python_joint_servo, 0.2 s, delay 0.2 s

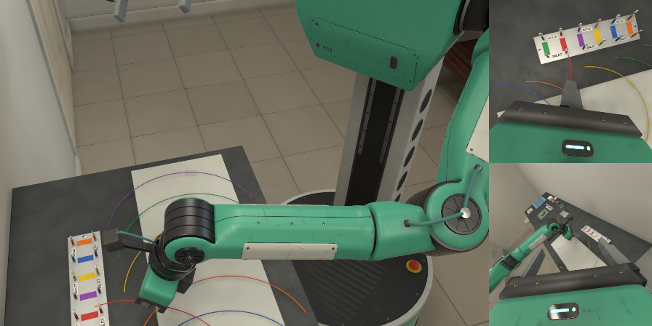R joints 53 62 -17 142 -107 80 54, 477 -227 1238, 74 45 -50, 36 -89 -27, 110. L joints 64 9 -65 66 -117 71 -13, 734 -49 885, 21 -37 -90, -88 -48 -1, 0. Torso joints 656. Camera 1003 358 1621, -58 -44 -68, -60 80 0
right.servo_j([0.933, 1.075, -0.292, 2.485, -1.860, 1.394, 0.940])
right.gripper.move(0.110)
left.servo_j([1.115, 0.162, -1.140, 1.143, -2.034, 1.236, -0.232])
left.gripper.move(0.000)
torso.move(0.656)

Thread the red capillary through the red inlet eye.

left.servo_j([1.137, 0.113, -1.139, 1.048, -2.024, 1.220, -0.273])
